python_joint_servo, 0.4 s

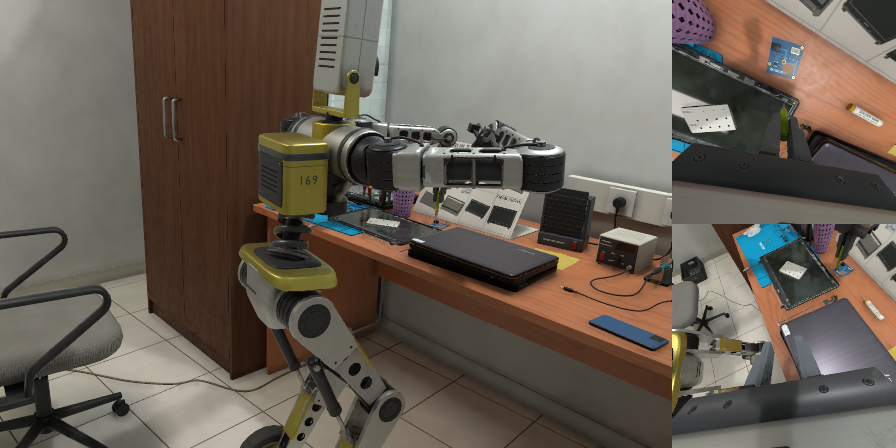R joints 98 54 -90 119 -60 54 -32, 379 -54 997, 0 71 -71, 100 0 0, 30. L joints 87 28 -88 53 -94 90 -128, 589 242 866, -1 3 -100, 44 -90 -3, 10. Torso joints 344. Base. Camera -632 -1185 1320, 48 83 -29, 87 -49 4
right.servo_j([1.711, 0.948, -1.568, 2.069, -1.052, 0.939, -0.565])
right.gripper.move(0.030)
left.servo_j([1.514, 0.481, -1.541, 0.928, -1.636, 1.564, -2.234])
left.gripper.move(0.010)
torso.move(0.344)
base.move(0.000, 0.000, 0.000)

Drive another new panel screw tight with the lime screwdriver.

left.servo_j([1.514, 0.479, -1.521, 0.920, -1.644, 1.580, -1.268])
left.gripper.move(0.000)
